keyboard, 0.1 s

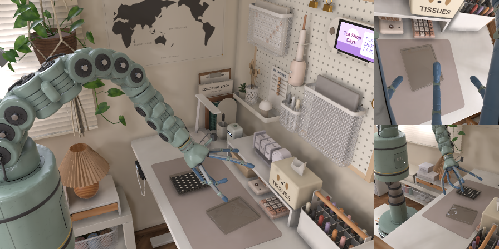R 123 805 979, 65 75 -13, -50 29 -81, 155, tips 0 -148 163, 133 -43 169, 52 72 191, 9 -12 175, -84 -27 192. Camera 973, -1 49 87, 100 2 0

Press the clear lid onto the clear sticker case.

> d2 f7 w6 i2 q2 l1 x2 thumb 0 1 1
